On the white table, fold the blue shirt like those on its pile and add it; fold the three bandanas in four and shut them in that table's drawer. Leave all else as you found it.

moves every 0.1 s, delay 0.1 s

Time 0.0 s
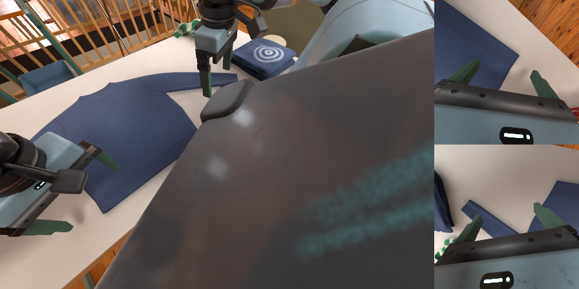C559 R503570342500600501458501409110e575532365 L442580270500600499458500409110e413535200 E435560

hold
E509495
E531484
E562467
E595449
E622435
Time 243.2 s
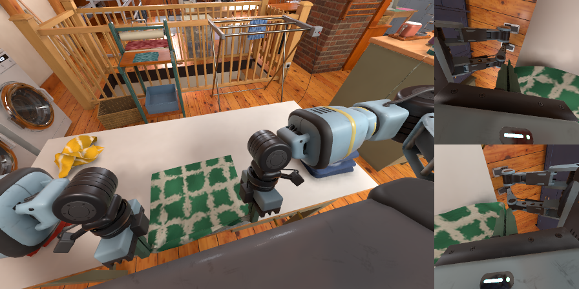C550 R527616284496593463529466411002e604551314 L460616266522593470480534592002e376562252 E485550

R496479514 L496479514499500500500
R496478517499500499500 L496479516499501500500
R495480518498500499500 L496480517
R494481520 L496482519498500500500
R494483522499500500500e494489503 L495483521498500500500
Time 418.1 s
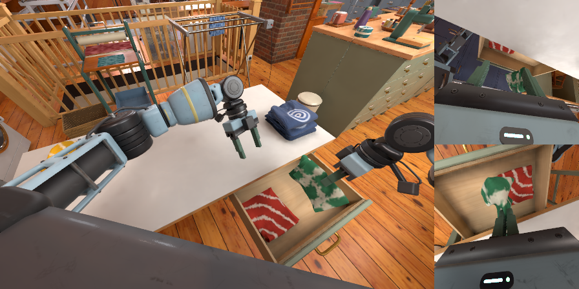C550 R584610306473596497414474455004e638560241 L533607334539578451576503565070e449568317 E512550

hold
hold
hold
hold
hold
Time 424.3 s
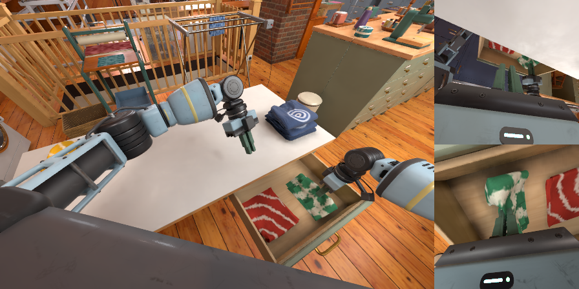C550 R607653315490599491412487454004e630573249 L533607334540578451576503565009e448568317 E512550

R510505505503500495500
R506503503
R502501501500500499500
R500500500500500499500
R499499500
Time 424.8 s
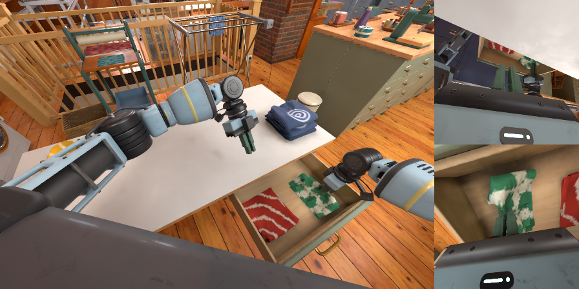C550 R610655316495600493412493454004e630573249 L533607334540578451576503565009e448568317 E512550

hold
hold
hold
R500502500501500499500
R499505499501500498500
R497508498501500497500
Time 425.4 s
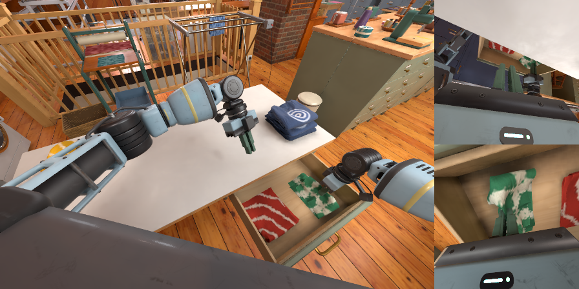C550 R610656316497600494411495454004e630573249 L533607334540578451576503565009e448568317 E512550

R496509498502500497500
R496510498502500498500
R496510497501500498500
R496510497
R496509498
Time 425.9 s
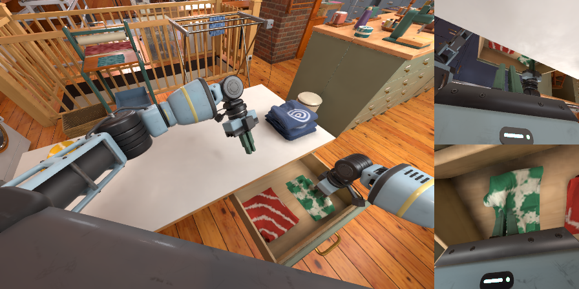C550 R607661315501600497411499454004e629576249 L533607334540578451576503565009e448568317 E512550

R496507498
R497505498
R498503499
hold
hold
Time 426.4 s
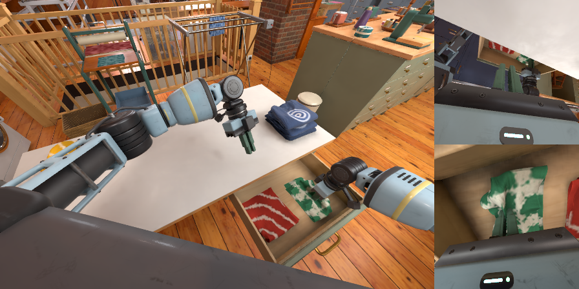C550 R606663314501600497411499454004e629577249 L533607334540578451576503565009e448568317 E512550

R500501500
R500502500
R500503500
hold
hold
R500501500
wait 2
R500497500501500499500
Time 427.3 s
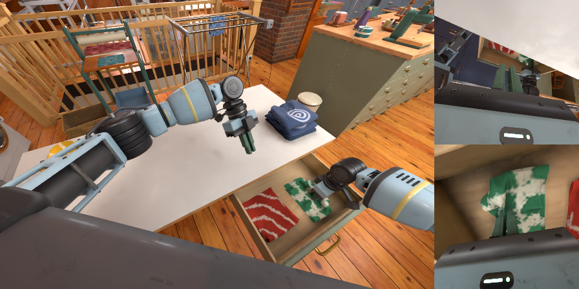C550 R606664314501600497411499454004e629577249 L533607334540578451576503565009e448568317 E512550

R500493500502500497500
R502489501502500496500
R503486502502500496500
R503485502503500495500
R503485502503500494500
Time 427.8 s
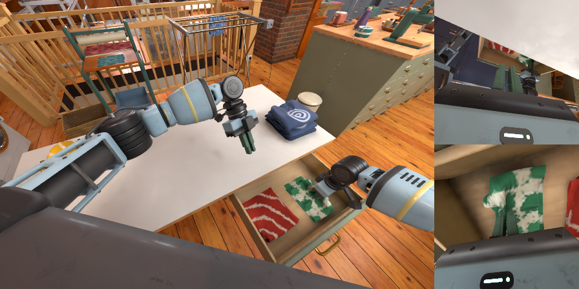C550 R607659314507600500411506454004e631574247 L533607334540578451576503565009e448568317 E512550

R504484502503500493500
R506484503504500492500
R508486504505500491500
R508488504505500491500
R509492505505500491500
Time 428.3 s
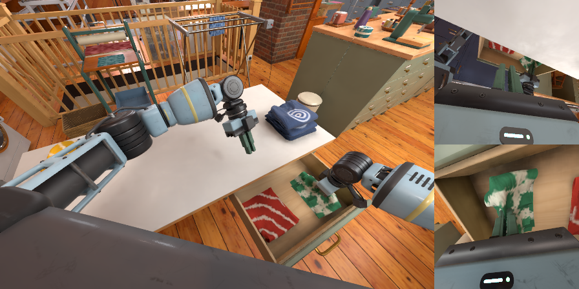C550 R610651316520598507413521455004e632572247 L533607334540578451576503565009e448568317 E512550

R510497506505500490500
R512501506506500489500
R513502507506500489500
R512503506505500491500
R509502505503500494500
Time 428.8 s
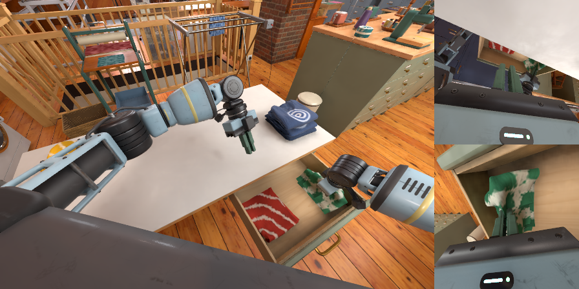C550 R616649320539590518420543459004e631572247 L533607334540578451576503565009e448568317 E512550

R505501503502500497500
hold
hold
hold
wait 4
R500503500501500498500
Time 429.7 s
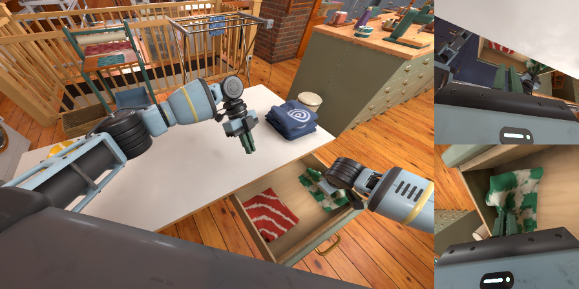C550 R618650321543588520422547460004e631573247 L533607334540578451576503565009e448568317 E512550

R500507499502500496500
R498510498502500495500
R496510498502500495500
R494508497501500496500e496503504
R492505495
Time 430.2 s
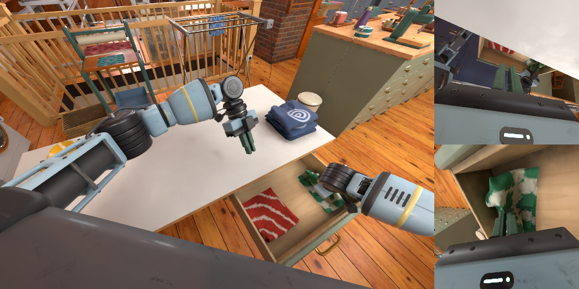C550 R617654320549584523425554461004e629576249 L533607334539578451576503565009e448568317 E512550

R490503494
R488504493 L500500500
R488503493
R488504493499500501500
R488505494498500503500
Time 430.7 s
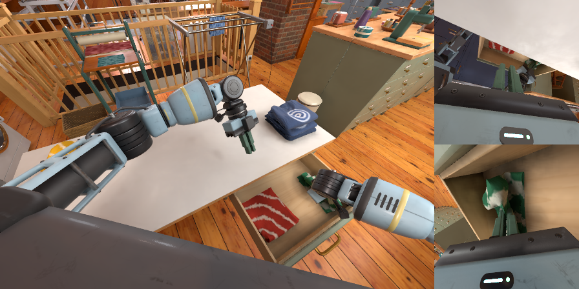C550 R611656316549584523426554461004e628578249 L533607335540578451576503565009e448568317 E512550

R488505494498500505500
R489505494498500505500
R490505494497500505500
R491505495496500507500
R493505496495500509500
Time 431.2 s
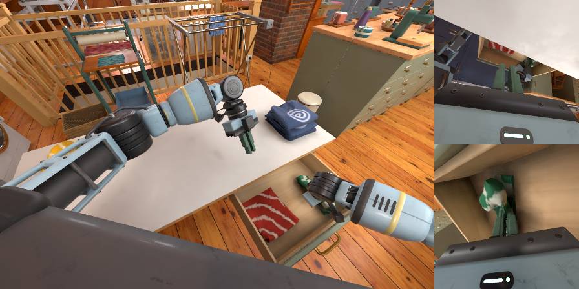C550 R605659313542589519421545459004e628579249 L533607335540578451576503565009e448568317 E512550

R495505497494500512500
R495505498493500513500
R497504499494499511500
R498503500496500508500
R499502499498500505500
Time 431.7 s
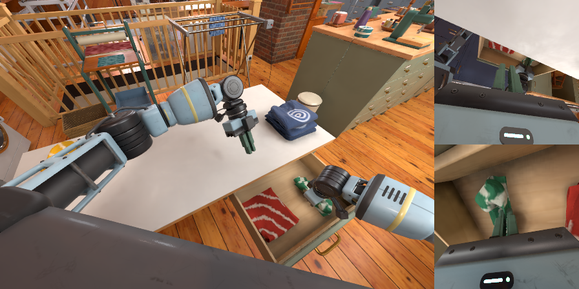C550 R603661312523597508414524455004e629578248 L533607335540578451576503565009e448568317 E512550

hold
hold
hold
R502499501501500497500
R504498502502500495500
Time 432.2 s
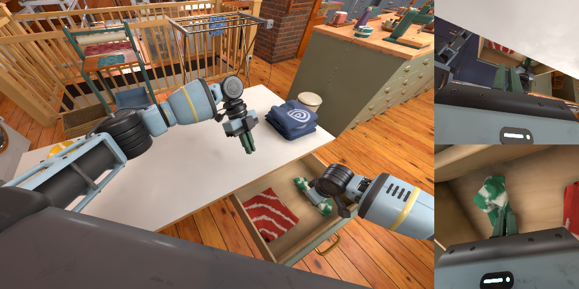C550 R602661312520598508414522455004e629578247 L533607335540578451576503565009e448568317 E512550

R506497503504500492500e499497504
R508497504505501491500
R509498505504501492500
R509499505503500494500
R509500506502500495500
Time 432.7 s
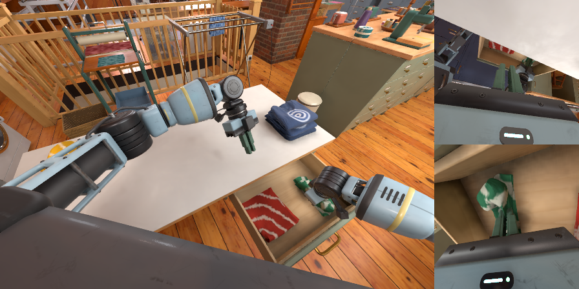C550 R606660314534593514417536457004e629577249 L533607335540578451576503565009e448568317 E512550

R509501505502500497500
R509501505501500498500
R509502505
R509503505500500501500
R509503505498500504500
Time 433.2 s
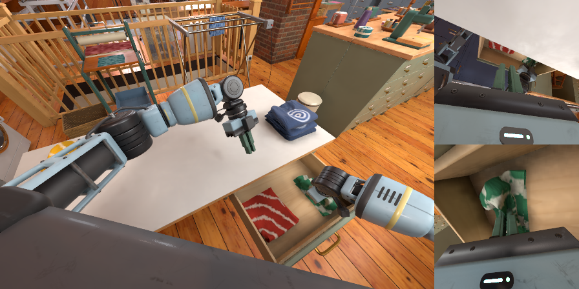C550 R611661317537591516419541458004e628577249 L533607335540578451576503565009e448568317 E512550

R508503505497500507500
R507503505496500508500
R506503504496500507500
R504502503497500506500
hold
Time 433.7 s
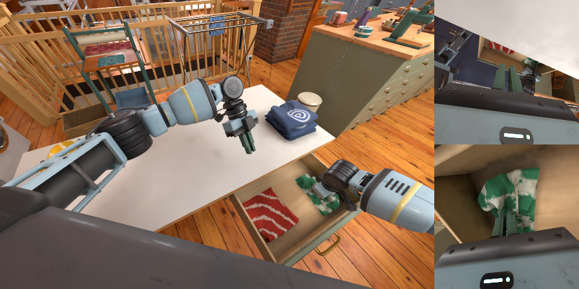C550 R615662319526596509415528456004e629577249 L533607335540578451576503565009e448568317 E512550

R501501500
hold
hold
hold
R500494499500499501500 L495497499501498502500
R499488499499499502500 L488494498502495505500
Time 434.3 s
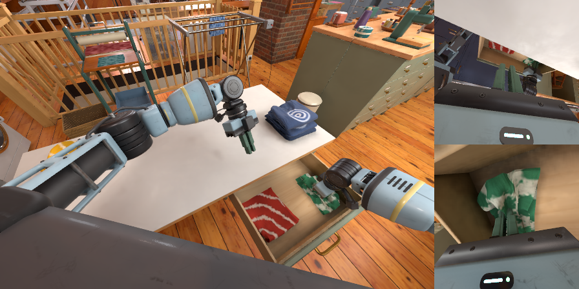C550 R615662319524597509414525455004e629576249 L532607334539579452575503566009e447568317 E512550

R497480499499500504500 L480490497503492507500
R496475499499500505500 L475488496504490509500
R495473499498500506500 L474488496504489510500
R495474498498500506500 L474489495503489510500
R495474498498499506500e507486497 L473490495503489510500
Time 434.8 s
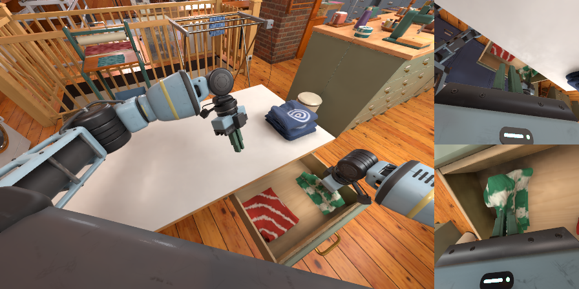C550 R613649318515599506412516455004e633571246 L520601332533587464560510579009e433564318 E512550

R494475499498499506500 L473490495504490510500
R493475499499502505500 L473491494503490509500e476487499
R492474499499504504500 L473491494503490507500
R493474498499506503500 L471493493502491506500
R491474499500507503500 L470493493502491505500
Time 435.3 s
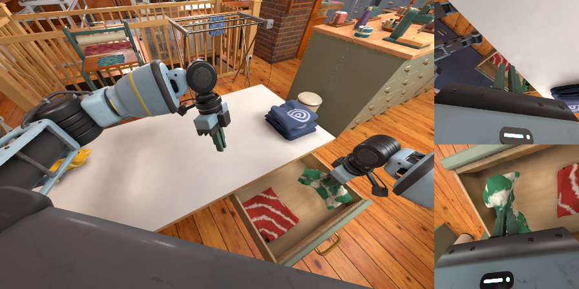C550 R610636318507600504410508457004e635566245 L506596329526593475543512589009e422559318 E512550

R490473500500508503500 L470493493502491505500
R489472500500508502500 L470494492502492505500
R488473500500508502500 L470494492502492505500
R487474501500508502500 L470494492502491505500
R486475501500508503500 L470495492502491505500e474491489
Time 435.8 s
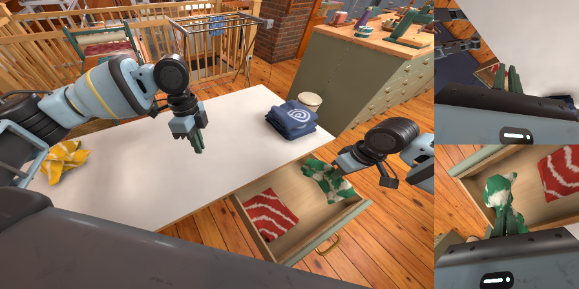C550 R603620318503600504404504473004e636561246 L488592325520596483525512596009e404555312 E512550

R486476502500508503500 L471495492502491504500
R485479502500508503500 L473496492502491504500
R485482502500508502500 L474497492502492505500
R485486503500509502500 L476496493502492505500
R484488503500509503500e497495508 L478496494501492505500
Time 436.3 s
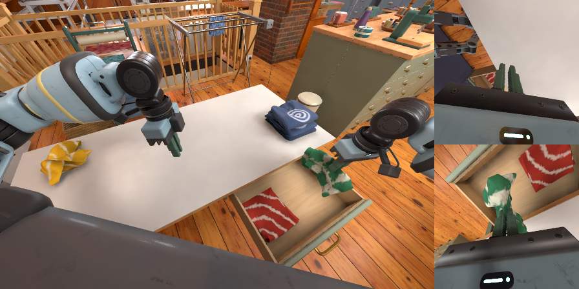C550 R596610319499600504401500487004e635559248 L474590321515598490509509599009e394552307 E512550

R482490504500510503500 L480497494501493504500
R481492505500512502500 L481498494501494503500
R479493507501514502500 L481498495501495502500
R477493509501514502500 L482498495501496502500
R475493511500513502500 L483498494501496503500
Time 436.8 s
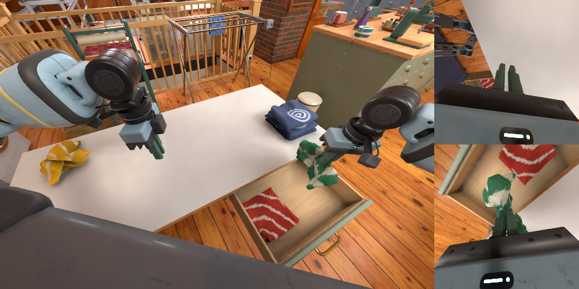C550 R584604322496600506401495512004e631557256 L462588317510599494496507600009e384550300 E512550

R474494512500513502500 L483498495501496503500
R473495513501514501500 L484498496501495502500
R472495514501514501500 L484498495501495502500
R472496515501513502500e482498521 L485498495501496503500e490494490
R471496516501513502500e481497520 L486499496501496503500
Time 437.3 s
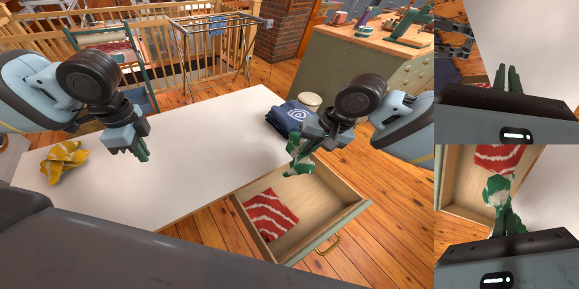C550 R569601329495600508407492537004e622558267 L453587314505600496487504599009e378548294 E512550

R471496516501513502500 L488499496502496502500
R471497516500514502500 L488499496501495502500
R472498516500514502500 L489499496501495503500
R473499517501513502500 L490499496501496503500
R474500516502513503500 L492500496501496502500
